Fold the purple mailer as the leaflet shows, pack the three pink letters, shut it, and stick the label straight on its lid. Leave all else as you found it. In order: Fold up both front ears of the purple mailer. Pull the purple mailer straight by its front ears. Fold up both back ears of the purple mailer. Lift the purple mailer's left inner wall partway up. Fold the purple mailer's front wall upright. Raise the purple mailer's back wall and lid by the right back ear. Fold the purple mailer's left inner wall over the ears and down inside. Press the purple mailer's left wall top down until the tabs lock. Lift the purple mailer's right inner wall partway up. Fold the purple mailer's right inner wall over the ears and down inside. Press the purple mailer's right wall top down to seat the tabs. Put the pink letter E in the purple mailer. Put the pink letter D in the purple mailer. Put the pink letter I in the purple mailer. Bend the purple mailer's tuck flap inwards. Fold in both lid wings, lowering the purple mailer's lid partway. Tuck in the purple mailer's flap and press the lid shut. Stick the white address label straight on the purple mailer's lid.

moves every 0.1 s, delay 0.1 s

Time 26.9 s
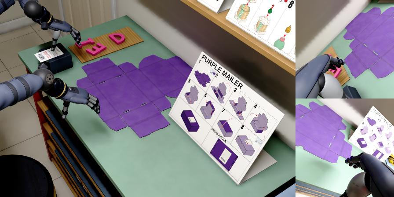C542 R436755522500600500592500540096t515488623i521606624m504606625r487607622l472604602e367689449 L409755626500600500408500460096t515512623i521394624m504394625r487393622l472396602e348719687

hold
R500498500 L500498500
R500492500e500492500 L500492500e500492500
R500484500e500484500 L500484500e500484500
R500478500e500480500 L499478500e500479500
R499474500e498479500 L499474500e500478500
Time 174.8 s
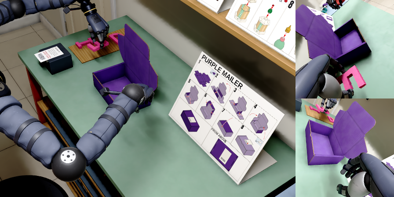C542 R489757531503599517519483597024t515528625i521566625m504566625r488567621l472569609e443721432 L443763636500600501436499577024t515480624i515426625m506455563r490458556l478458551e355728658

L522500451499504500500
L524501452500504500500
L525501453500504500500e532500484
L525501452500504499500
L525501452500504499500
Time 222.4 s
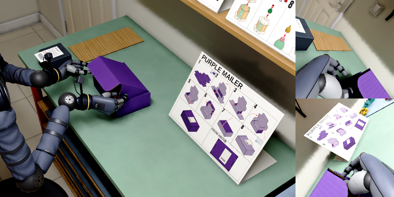C542 R473768559559524578578511438000t516542624i516560625m507544568r490541560l479540554e396784469 L435767600597523509512488401019t515476624i515430626m507456574r490459566l478461559e332780617

L486493525502503503500t500518500i500482500e481484528
L490491521505507506500e485481531
L496493513505507506500e491485524
L499495506504505504500t500503500e497490515
L500495503504505504500
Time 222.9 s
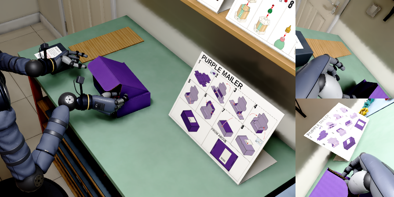C542 R473768559559524578578511438000t516543623i516560625m507544568r490541560l479540554e396784469 L429764611595530502504495400046t515495624i515411626m507456574r490459566l478461559e324771631

L501495503504505505500
L501495503504506505500
L502495502504507505500
L502494503504507506500
L502494503505507506500
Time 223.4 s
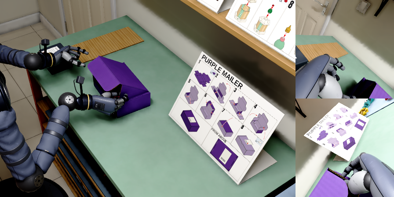C542 R473768559559524578578511438000t515543623i516560625m507544568r490541560l479540554e396784469 L430761612592539494493502400047t515496624i515411626m507456574r490459566l478461559e324766638

L502494502505507506500
L503493502505507506500
L503493502505508507500
L502494503506508507500
L502494503505508506500
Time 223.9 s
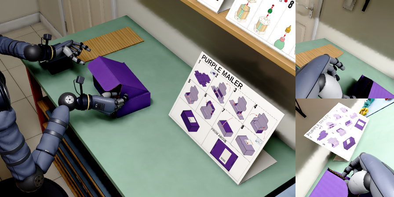C542 R473768559559524578578511438000t516543623i516560625m507544568r490541560l479540554e396784469 L431759613586549487480510403047t515496624i515411626m507456574r490459566l478461559e325760644

L503494502505508506500e503483514
L503493502505507507500e505483514
L503493502505507506500
L503494501505508506500
L503494501505508506500
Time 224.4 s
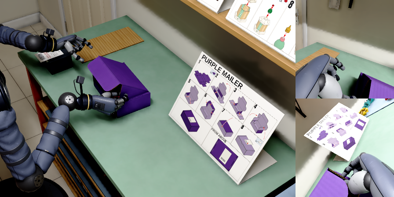C542 R473768559559524578578511438000t515543623i516560625m507544568r490541560l479540554e396784469 L432756614577561481464516408047t515496624i515411626m507456574r490459566l478461559e326752651

L503494501505507506500
L503495501505506505500
L503495501504506505500
L503495500504507505500
L503495500505506505500
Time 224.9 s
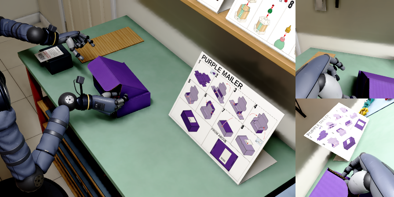C542 R473768559559524578578511438000t515543623i516560625m507544568r490541560l479540554e396784469 L433753614566571477449520416047t515496624i515411626m507456574r490459566l478461559e329744655

L503496500505506505500
L504496499504506505500
L503496499504506504500
L503496498504505504500
L504496498504505504500
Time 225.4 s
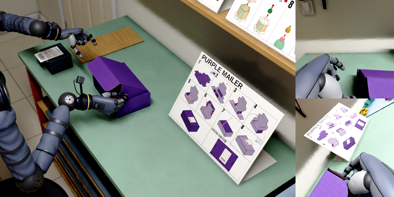C542 R473768559559524578578511438000t515543623i516560625m507544568r490541560l479540554e396784469 L434751614557579476438522424047t515496624i515411626m507456574r490459566l478461559e333741657

Rt498502499i500497499l500500501 L507494495506509506500
L510492492508512508500
L512492488509513507500
L514494484510512506500e529493499
L515496480509511504500
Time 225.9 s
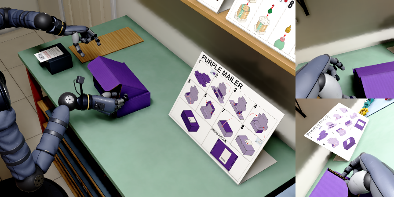C542 R473768559559524578578511438000t515542623i516559625m507544568r490541560l478540555e396784469 L438748611544587478424523439047t515496624i515411626m507456574r490459566l478461559e341738658

L515497478508509503500
L514498477507508502500
L515497477507509501500
L515497477507509502500
L514498477506508502500
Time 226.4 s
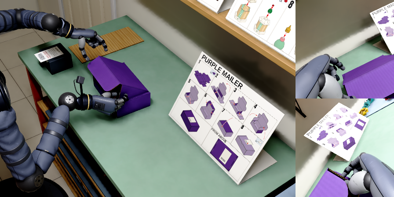C542 R473768559559524578578511438000t514542623i516559625m507544568r490541560l478540555e396784469 L446746599536592485413526458047t515496624i515411626m507456574r490459566l478461559e358737654

Rt500502500i500498500 L515498477506508501500
L515498477507509501500e525493489
L514498478507509502500e525491489
Rt500504499 L514498478507508502500e525492488
Ri500497499 L515498477507508502500
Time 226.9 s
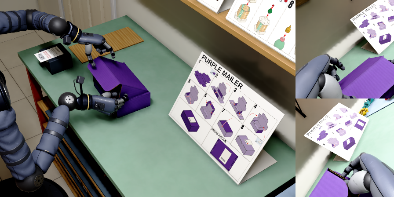C542 R473768559559524578578511438000t515542624i516559625m507544568r490541560l478540555e396784469 L454745586530595492407527476047t515496624i515411626m507456574r490459566l478461559e372734647

L515498477507509501500
L514499478506509501500
L512501480506508502500
L507505486504505501500
L503510492502502500500
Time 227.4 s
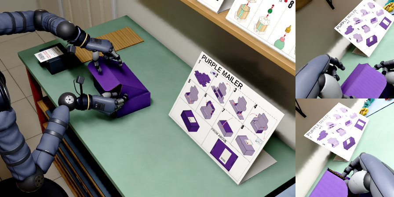C542 R473768559559524578578511438000t515543624i516559625m507544568r490541560l478540555e396784469 L462745574526597500403526496047t515496624i515411626m507456574r490459566l478461559e385731638

L500514497
L498515499
L498515499
L498515499
L499510500
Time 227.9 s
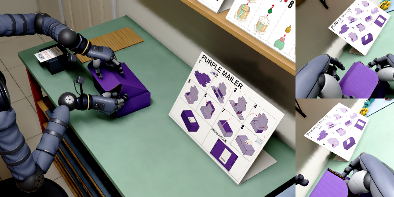C542 R473768559559524578578511438000t515543624i516559625m507544568r490541560l478540555e396784469 L462752572526597501403526498047t515496624i515411626m507456574r490459566l478461559e384734638

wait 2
Rt502504499
Rt501503499i500498499 L500503500
Rt500501500i500499500
Rt500499500i500501500
Rt500498500i500502500 Lt501501500
Rt500497500i499504500
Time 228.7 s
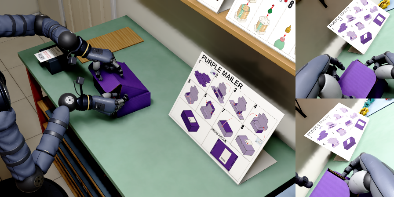C542 R473768559558523578578511438000t513541624i516560625m507544568r490541560l478540555e396784469 L461754572525597501403525497047t514496624i515411626m507456574r490459566l478461559e384735638

Rt500496500i499505500
Rt501482500i499512500m500500502r500500502l500500502 Lt501499500
Rt502479499i500509500m500499504r500499503 Lt501498500
Rt503480499i500504500m500500505r500498503
Rt503487499m500499503r500499503l500500502 Lt502496501
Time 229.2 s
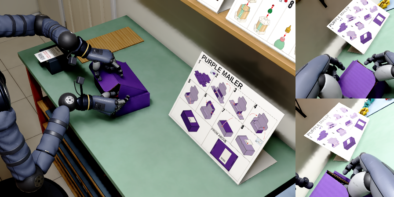C542 R473768559558523578578511438015t513527624i515571625m507543570r490541562l478540556e396784469 L461754572525597501403525497050t514499624i515411626m507456574r490459566l478461559e384735638

Rm500500502 Lt503495501
R500500500 Lt503495501
R500500499t502499500r500500501l501500501
R501500498t502502501 Lt503496500
R501499498t502503501
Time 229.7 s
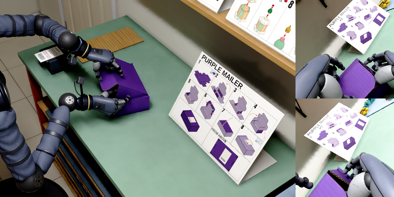C542 R473768559558523578578511438026t515515623i515571625m507543573r490540565l478540559e396784469 L461754572525597501403525497048t515496625i515411626m507456574r490459566l478461559e384735638

R500499498t501504501l500499501e503498498 Lt501497500
R499500498t501504501
R498500498t501504500 Lt500499500
R495500497t500503500 Lt500501500
R488499493t500502500
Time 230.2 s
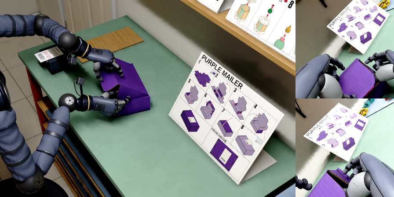C542 R473768558559523578578511438020t516522624i515571625m507543574r490540566l478539560e396784467 L461755572526597501403526497045t516493624i515411626m507456574r490459566l478461559e384736638

R480499489t499502500
R477499487t499501500e485499485 Lt499501500
R479499488t499500500e487499486 Lt499502500
R488499493e491499492
R496500498e496500498
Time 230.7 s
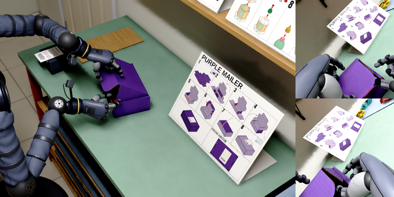C542 R463767552559524578578511438018t515524624i515571625m507543574r490540566l478539560e389783462 L461755572526597501403526497046t516494624i515411626m507456574r490459566l478461559e384736638

Lt499501500
hold
R500500498t500495500i500505500
R503498487t500486500i500513500
R507496477t500479500i500520500e506491475 Lt500501500
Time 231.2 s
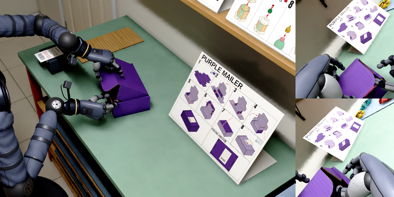C542 R462767551558524578578511438023t515521624i515574625m507543574r490540566l478539560e388783459 L461755572526597501403526497047t515496624i515411626m507456574r490459566l478461559e384736638

R511495476495496501500e516486469
R512495481491492501500e523483469 Lt501501500
R509496490491492501500e521486478
R505497496494494501500e515491488
R503498499495496501500e512494493 Lt502500500
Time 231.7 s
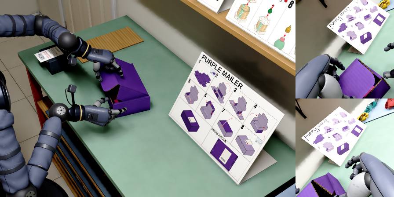C542 R467765541551532580583506444051t515502624i515592625m507543574r490540566l478539560e396776447 L461755572526597501403526497048t515497624i515411626m507456574r490459566l478461559e383736638

R503498500494496500500
R503498500494495500500 Lt501499500
R503499500494495501500
R504498500494494501500
R504499501493494501500
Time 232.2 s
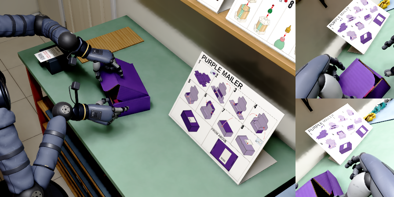C542 R468765541542542580588501452051t515501624i515592625m507543574r490540566l478539560e405772442 L461755572526597501403526497048t517497624i515411626m507456574r490459566l478461559e384736638

R504498501493494500500
R504498501493494500500
R505498501492493501500
R505499502492493501500 Lt501499500
R504499502492493501500
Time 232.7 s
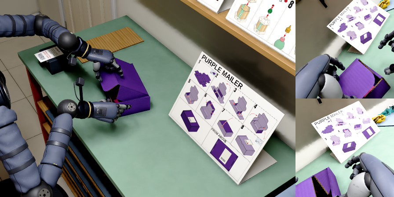C542 R470764542533553578593497463051t515501624i515592625m507543574r490540566l478539560e412767440 L461755572526597501403526497048t517496624i515411626m507456574r490459566l478461559e384736638

R504498502492493501500
R504498502492493501500 Lt501499500
R504499502492493501500
R504498502492493501500
R504498503493494501500
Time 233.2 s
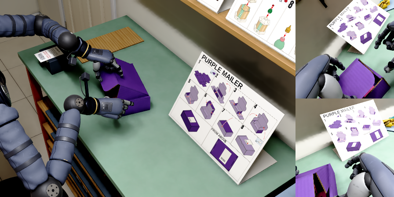C542 R472764543522565573597494476051t515501624i515592625m507543574r490540566l478539560e420761439 L461755572526597501403526497047t517496624i515411626m507456574r490459566l478461559e384736638

R504499503493494501500e515488500
R504499503493494501500 Lt500499500
R504499502493494500500
R503499502494494500500
R503499503494494501500
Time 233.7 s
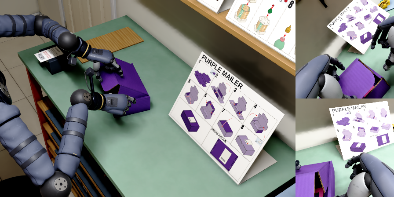C542 R474764544512575565599492490051t515501624i515592625m507543574r490540566l478539560e429754439 L461755572526597501403526497047t517496624i515411626m507456574r490459566l478461559e384736638

R503499503494494501500
R503499503495495500500
R503500504495495500500
R504501507492492501500
R505501510489489502500
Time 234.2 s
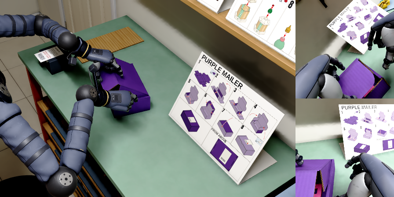C542 R475764545506581558600493500051t515501624i515592625m507543574r490540566l478539560e433752441 L461755572526597501403526497047t517496624i515411626m507456574r490459566l478461559e384736638

R505503513489487501500
R504505516490487501500
R503506518492489501500
R502507518494491501500
R501509515496493501500
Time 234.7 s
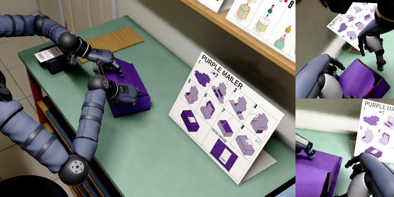C542 R477767552492591541597498523051t515501624i515592625m507543574r490540566l478539560e441749451 L461755572526597501403526497047t517496624i515411626m507456574r490459566l478461559e384736638

R501510510497495501500 Lt499500500
R500510505498497500500
R500511502
R500512500
R499512499
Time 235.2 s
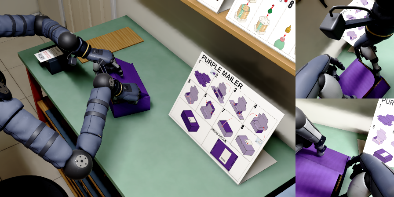C542 R477772557488593536595500531051t515501624i515592625m507543574r490540566l478539560e442750456 L461755572526597501403526497047t517496624i515411626m507456574r490459566l478461559e384736638

R499517500
R499521500t497502500 Lt501500500
R498522501 Lt499500500
Rt495503501
Rt494503501
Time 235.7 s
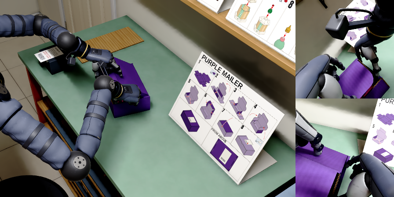C542 R478772556488592537595500532052t519500624i516592625m507543574r490540566l478539560e442750455 L460754571526597501404526497047t517496624i515411626m507456574r490459566l478461559e384736638

Rt493504501 Lt499500500
Rt492504500 Lt498500500
Ri499501500 L503500502500502500500
Rt491505500 L502498502500508500500
Ri499501501 L501496503499514500500e490490514
Rt490505501 L504496505499513500500
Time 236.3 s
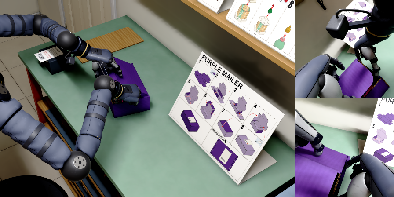C542 R478772557488592537595500531052t518500624i515592625m507543574r490540566l478539560e442750455 L460753571526596499404526505047t515496624i515411626m507456574r490459566l478461559e381734641

R498522501t490506500i499501500 L507499505500508499500
Rt490506500 L509508504499504496500
Rt496508500i501496500l501500499 L508517504498501493500
Rt498517500i501486501m500500497r500500497l501500497 L509521506498500490500t501499500
Rt498519500i501482501 L512521507498500489500
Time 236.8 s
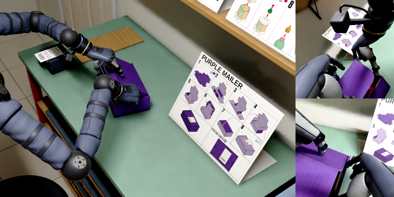C542 R477772557488592537595500531052t517501624i515592625m507543574r490540566l478539560e442750455 L462755573532595495407532515048t514496624i515411626m507456574r490459566l478461559e377736643

R499522501499500500500t498515501i501487501m500500497r500500497l501500497 L516518508498500489500
Rt497511501i500491501m500500497r500500497l501501497 L518515509498500489500
Rt497508500i500495500m500500497 L515513508498499493500
R500522503t496505500i500497500m500500497r500500497l500500498 L510511507499499498500t500495501m499499504
Rt498499500i499498500m500501498r500501498l500501499
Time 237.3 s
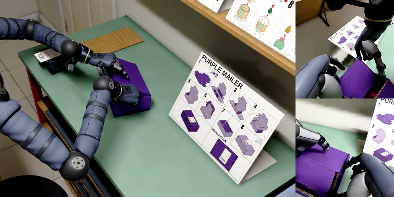C542 R478772556489592538595498531044t517507625i516589626m507543569r490540561l479540555e441750455 L468761575549587493415550514050t515499624i515411626m507457571r490459566l478461559e370745642

Rt497498500i499499500m500501500r500502500 Lt500493501m499500503
Ri499500500m500500502l500500501 Lt500493501
Rt496497500i498501500m500500503r500500502l500499502 Lt501492501
Rr500500502l500499503 L505503501t501492500
Rm500500502r500500502 L505507501500500502500t501492500
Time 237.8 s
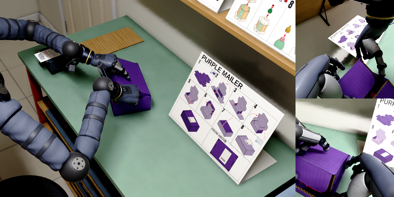C542 R478773557490592538595497531044t518507624i517589626m507544569r490541561l479540555e441751454 L468762576549587492415550514050t515498625i515411626m505456575r490459566l478461559e370745642

Rt497496500m500500502r500500502 L505511501500500503500t501492500m501501500
Ri499502500l501500501 L506514501500500505500t501492500
Rr500500501 L507514500501500506500
Rm500500501r500500501 L507512500501500509500
Rl500500501 L506511500501500511500t501493500
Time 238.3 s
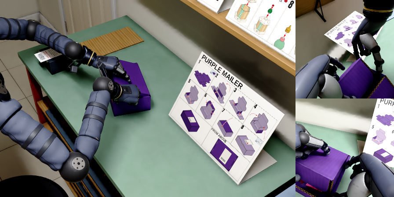C542 R478773557490592538595497531044t518507624i516589626m507544571r490541564l479539557e441751454 L469766576544590493412544515047t515496624i515411626m506457574r490459566l478461559e372744642

L506507500501500508500
hold
Lt500493501
Rm500500501
L503504500500499502500
L503505500501499508500i499500499
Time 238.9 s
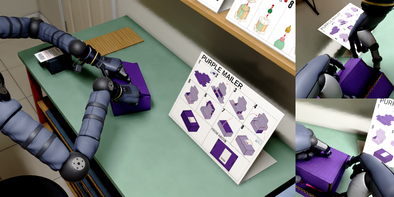C542 R478773557490592538595497531044t518507625i517589626m507544572r490541564l479539558e441751454 L470768576534594495408534516047t515496624i515411626m506457574r490459566l478461559e376741641

L502506499502500514500t500495500i500503500m500500499e517483497
L497507497502500517500t500497500i500505501m500500497r500500498l501499498
L492508496503500519500r500500497
L490510495503500519500m500500497r500500497l501500497
L490511496503500519500m500500497r500500497l500500498
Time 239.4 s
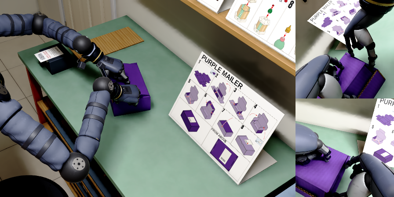C542 R478773557490592539595497531045t518507625i517589626m507544573r490541564l479539558e441751454 L466770574509600499402509516045t515493625i514409625m506457572r490459563l479460558e385733638

L492511498502501516500t500499500r500499498l500499498
L495511499502500512500t500503500i501500500m500500504r500500502l500500503
L498509500501500507500r500500502l500500503
Li502501500r500500502l500500502
Lr500500502l500500501
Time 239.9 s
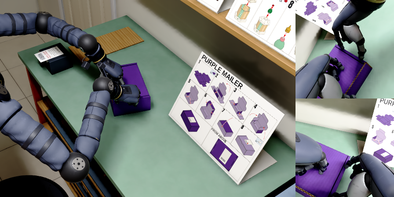C542 R478773556490592539595497531044t519507625i517589626m507544573r490541564l479539558e441751454 L461772573490600502402490516047t515494625i513408625m506457573r490459564l479461558e388731635

Li503504500
Re499501501
R498517502e499498501 L501506501i503505501r500500501e501496499
R498511502e498495502 L501499501i503506501e501490499
R499502502e497489502 L501491501e501485498
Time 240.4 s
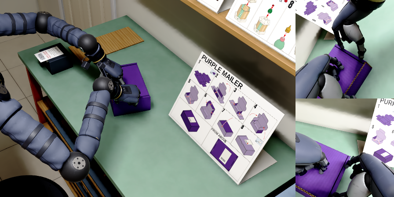C542 R478773557490592538595497531044t518507625i517589626m507544573r490541564l479539558e441749454 L461772573490599502402490516048t515495625i514408624m506457574r490459565l478461559e388731635

R499492501e499482502 L502481501e501480499
R500480501t499498500i499502500m500500501r500500502l500500501e501478502 L501474500i499498500e502476500
R499475500e502478502 L500474500e501477500
R499478499e500480501 L499479499e500480500
R500481500e500480500 L500482500i499499500e500481500
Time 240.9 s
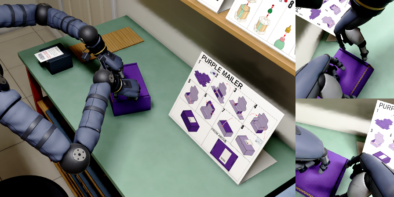C542 R477765557488592536595500531051t515502625i515592626m507544574r490541566l479539559e441740455 L461761573488599502402488516046t515495625i516412625m506457574r490459566l478461559e389720635

R501481500e500480500 L501482500e500481500
R500481500e500480500 L500480500e500480500
R499481500e500480500 L499480500e500480500
R500480500e500481500 L500481500e500481500
R500481500e500482500 L500482500e500482500
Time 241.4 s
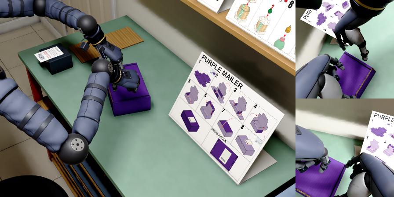C542 R477754557488592536595500531051t515502625i515592626m507544574r490541566l479539559e441729455 L461751573488599502402488516047t515495625i515411625m506457574r490459566l478461559e389709635

R500483500e499482500 L500483500e500482500
R500482500e499481500 L500481500e500481500
R500481500e500480500 L500481500e500481500
R499482500e500481500 L500483500e500482500
R500487500e498483500 L500487500e499484500
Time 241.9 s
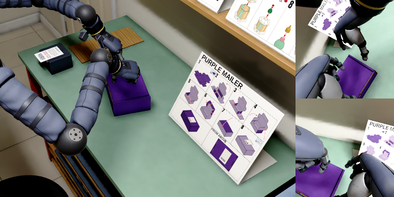C542 R477744557488592536595500531051t515502625i515592626m507544574r490541566l479539559e441718455 L461740573488599502402488516047t515495625i515411625m506457574r490459566l478461559e389698635

R500494500e498489500 L500493500e499490500
hold
hold
hold
hold
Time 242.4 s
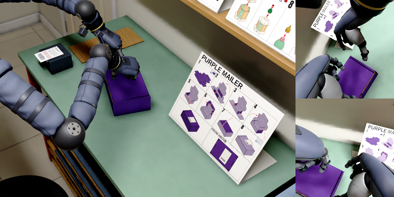C542 R477741557488592536595500531051t515502625i515592626m507544574r490541566l479539559e441714454 L461737573488599502402488516047t515495625i515411625m506457574r490459566l478461559e388694635

hold
Lt500501500i501499500m500500501
Lt500505500i502494501m499498513
Lt500509500i505490501m498488534
Lt500514499i506490500m499458546
Li506491498m501446534
